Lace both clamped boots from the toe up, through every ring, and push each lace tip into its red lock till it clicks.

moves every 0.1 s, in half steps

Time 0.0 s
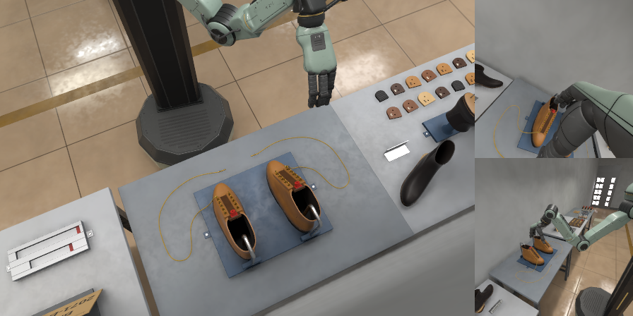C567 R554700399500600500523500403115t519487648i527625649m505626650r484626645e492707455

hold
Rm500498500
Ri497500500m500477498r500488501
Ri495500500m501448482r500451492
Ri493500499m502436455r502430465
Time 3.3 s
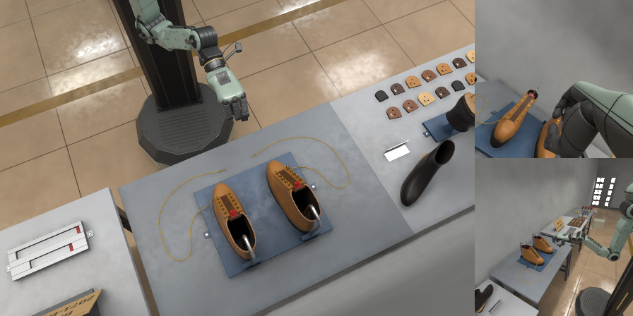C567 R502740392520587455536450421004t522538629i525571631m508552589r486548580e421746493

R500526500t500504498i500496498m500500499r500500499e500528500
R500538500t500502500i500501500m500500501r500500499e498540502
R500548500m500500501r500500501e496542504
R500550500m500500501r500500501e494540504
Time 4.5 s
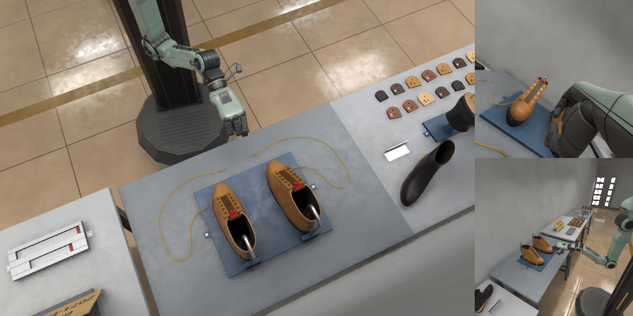C567 R502766392520587455536450421002t522541629i525572630m508552590r486548580e421770493

R500536500e500538500
R500536500e500538500
R500528500e502538498
R500514500e504528496
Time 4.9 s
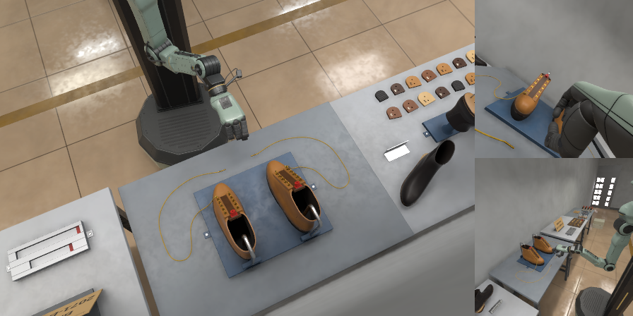C567 R502773392520587455536450421002t522541629i525572630m508552590r486548580e421779493

hold
hold
hold
hold
R500504500
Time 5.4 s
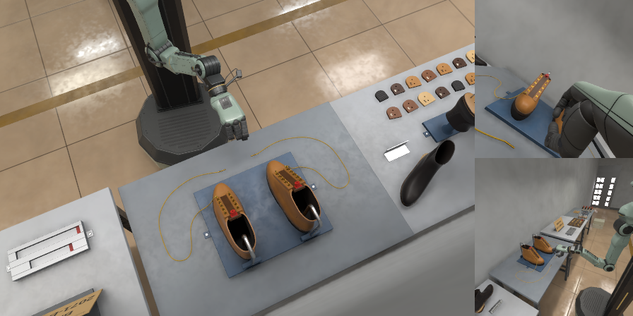C567 R502773392520587455536450421002t522541629i525572630m508552590r486548580e421780492

R504516498508500503500
R510532495517502507500
R515546493523502510500
R517556491529502512500
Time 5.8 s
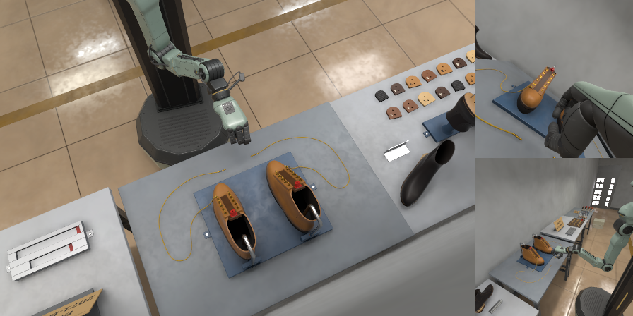C567 R504780391516592464537461416002t522541629i524572630m508552590r486548580e425780489

R517558491531502513500
R517558491531502513500
R515558491529502512500
R515554491527502512500
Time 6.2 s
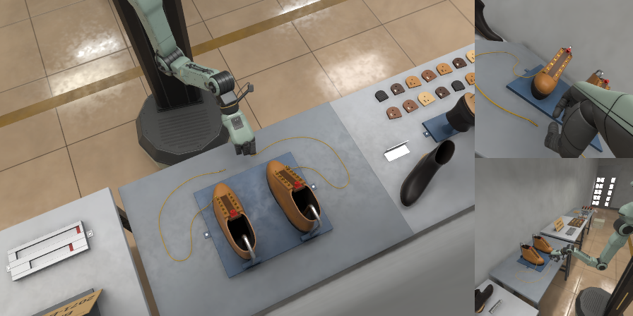C567 R507793390506599487538485409002t522541629i524572630m508552590r486548580e434778480

R513544493523502510500
R510532495517502507500
R504518498508500503500
hold
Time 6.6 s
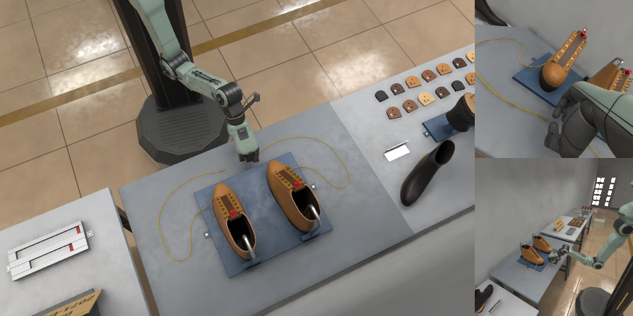C567 R509801390500600500537499407002t522541629i524572630m508552590r486548580e439777474

R500500500500500500500
hold
R502500500
R510506501
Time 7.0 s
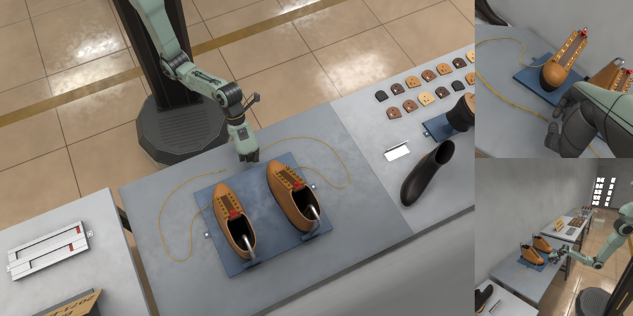C567 R509801390500600500538500407002t522541629i524572630m508552590r486548580e439776474

R518512500
R522516500
R522516498
R518516498
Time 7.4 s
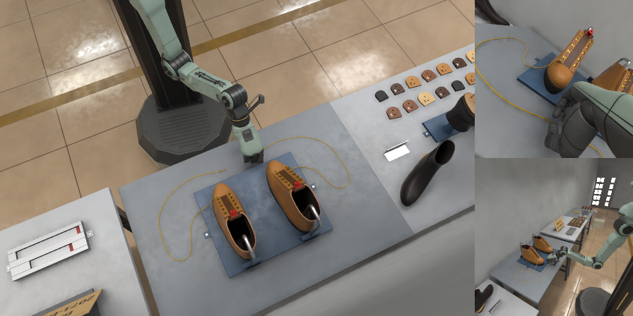C567 R514804390500600500538500407002t522541629i524572630m508552590r486548580e441776473

R514514501
R508512501
R502510500
R500510500
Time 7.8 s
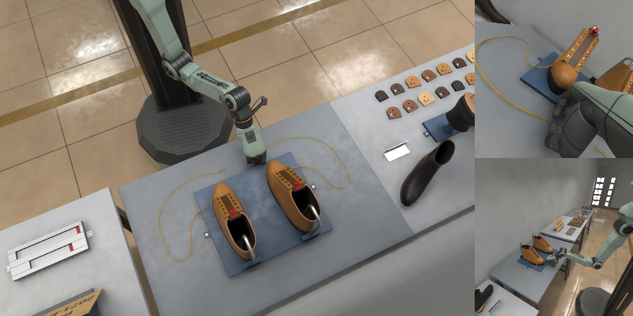C567 R516807390500600500538500407002t522541629i524572630m508552590r486548580e441776473

R500508500
hold
hold
Rt500502500i500499501
Rt500505500i500496501
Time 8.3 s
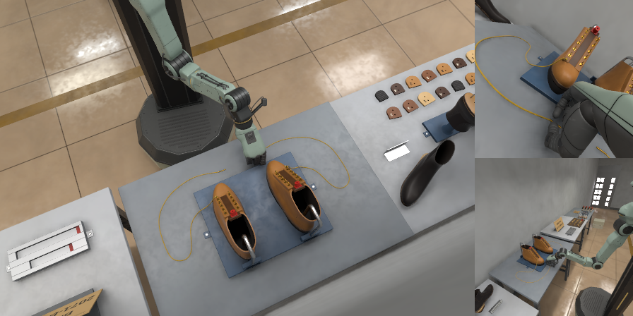C567 R516808389500600500538500407002t522541629i525571630m508552590r486548580e441776473

Rt500505500
Rt500504500i500495500
Rt500503500i501495500
Rt500503500i501495500
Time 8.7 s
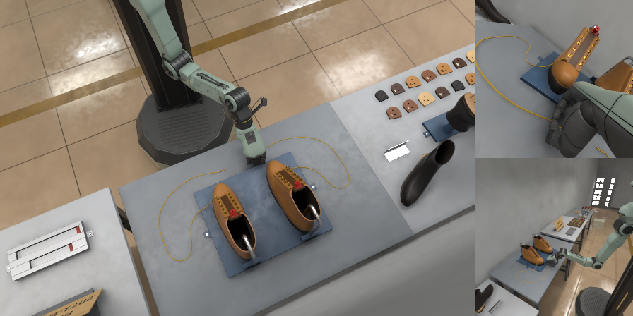C567 R516808389500600500538500407000t523546629i525567630m508552590r486548580e441776473

Rt500504500
Rt500500499i499500500
Rt500503497i500497498m500500497r500500498
Rt501505496i501495497m500499496r500500496
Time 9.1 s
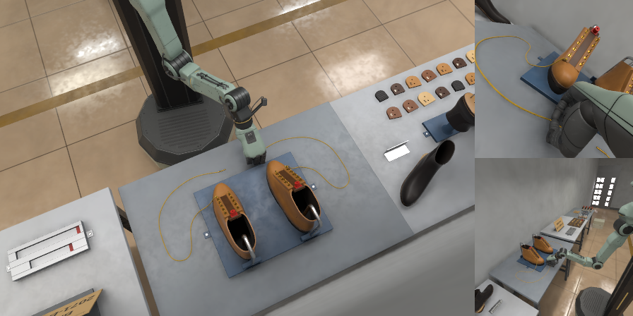C567 R516808389500600500538500407000t522547629i525564631m508552590r486548580e441776473

Ri501495497
R498496500t501505498i501495497m500500496r500500496
R500488502t500504499i500496498m500500496r500500497
R500482500t500503499i500497499m500500496r500500497
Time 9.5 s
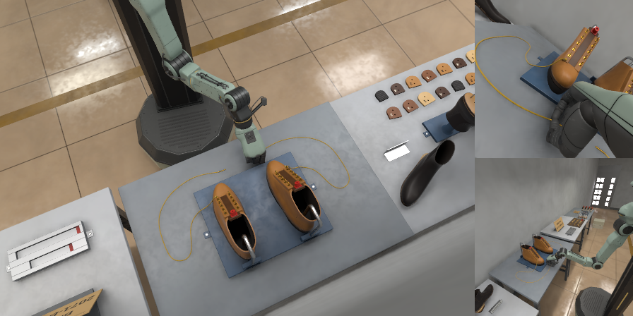C567 R516807390500600500538500407000t522548628i525564630m508552584r486549574e441776473

R500482500m500500496r500501497
R500488500
hold
Rm500501499r500501499
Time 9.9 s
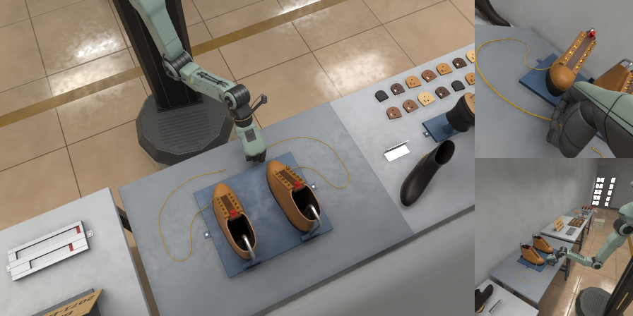C567 R516804390500600500538500407000t522548628i525564630m508552580r486550571e442776473

hold
hold
R500500500500524500500
R500500500500550500500
R500500502500558500500
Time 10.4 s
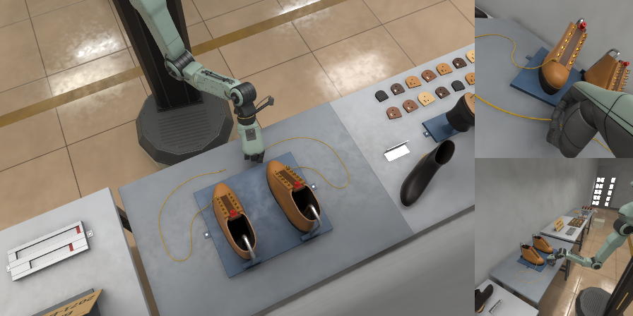C567 R516804390501600500514500401000t522548628i525564630m508553579r486550571e444775473

R500500502500558502500
R500502502500558502500
R500502502500558500500
R500504502500558500500
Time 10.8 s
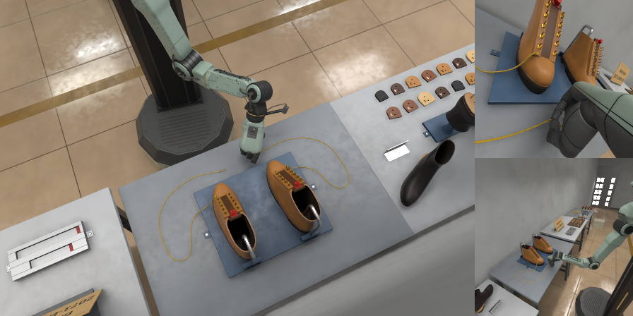C567 R515805390501600500470500405000t522548628i525564630m508553579r486550571e452772470

R500506502500556502500
R500506502500554502500
R502508502500550502500t500502499i501496497
R500510500500530502500
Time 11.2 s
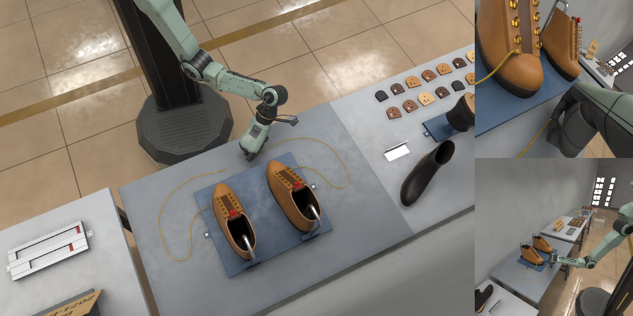C567 R516807391500600499436499423000t522548628i525564630m508553579r486550571e462767465

R500510500502510500500
hold
hold
hold
hold
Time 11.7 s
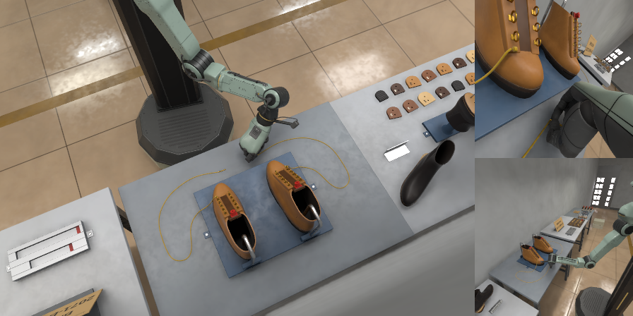C567 R516808391500600500434500424000t522548628i525564630m508553579r486550571e463766464

hold
hold
Rt500501500i500498499
Rt500501500i500499500
Rt500499500i500501500
